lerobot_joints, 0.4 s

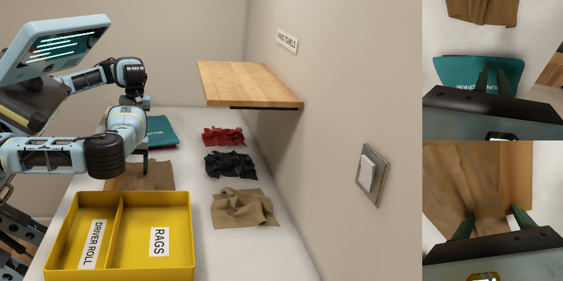R joints 129 15 -90 104 94 -89 -1, 447 -3 24, -1 1 -100, -100 0 1, 80. L joints 134 46 -81 118 103 -101 -17, 447 195 107, 0 1 -100, -100 1 0, 20. Torso joints 275. Base. Camera 562 -1191 661, 12 91 -40, 99 -11 5
{"right_j1.pos": 128.8, "right_j2.pos": 15.3, "right_j3.pos": -90.4, "right_j4.pos": 104.2, "right_j5.pos": 94.2, "right_j6.pos": -89.4, "right_j7.pos": -1.3, "right_grip.pos": 73, "left_j1.pos": 133.8, "left_j2.pos": 46.3, "left_j3.pos": -81.2, "left_j4.pos": 117.9, "left_j5.pos": 102.6, "left_j6.pos": -101.0, "left_j7.pos": -17.2, "left_grip.pos": 18, "t1.pos": 275.4, "forward.pos": 0.0, "left.pos": 0.0, "turn_left.pos": 0.0}

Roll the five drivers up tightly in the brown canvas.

{"right_j1.pos": 128.2, "right_j2.pos": 15.0, "right_j3.pos": -90.0, "right_j4.pos": 101.5, "right_j5.pos": 96.0, "right_j6.pos": -90.2, "right_j7.pos": -3.5, "right_grip.pos": 53, "left_j1.pos": 133.8, "left_j2.pos": 46.3, "left_j3.pos": -81.2, "left_j4.pos": 117.8, "left_j5.pos": 102.6, "left_j6.pos": -101.0, "left_j7.pos": -17.2, "left_grip.pos": 18, "t1.pos": 275.3, "forward.pos": 0.1, "left.pos": 0.0, "turn_left.pos": 0.0}
